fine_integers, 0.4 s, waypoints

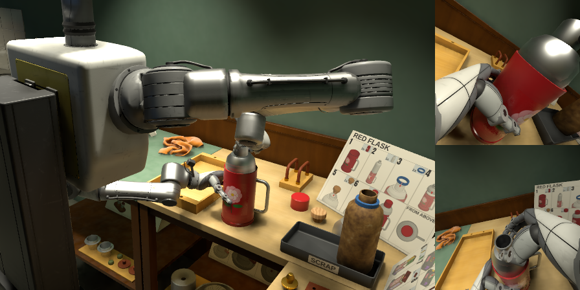R 547 -84 271, 18 69 -70, 97 -25 0, 37, tips 14 24 134, 26 78 135, 8 77 135, -11 47 60. L 549 -73 101, 19 -92 -34, -98 -20 0, 104, tips 9 11 132, 25 -110 134, 7 -111 135, -11 -109 131. Base. Camera -387 -760 752, 71 59 -38, 65 -76 3
54653,-8360,27067,-20032,-15452,-8384,3709,1418,2375,13389,2616,7752,13535,761,7656,13499,-1112,4710,5990,54923,-7316,10097,16392,-13327,11447,10370,870,1087,13215,2531,-11044,13412,699,-11057,13549,-1056,-10929,13149,0,0,0

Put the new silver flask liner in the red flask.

54774,-8406,25235,-20029,-15431,-8473,2202,1719,6782,11588,2291,5517,12888,545,5327,12565,-1087,4643,6021,54945,-7323,10054,16374,-13348,11481,8993,672,-2931,13222,2322,-7324,13628,517,-9068,13512,-1056,-9922,13350,1,4,2
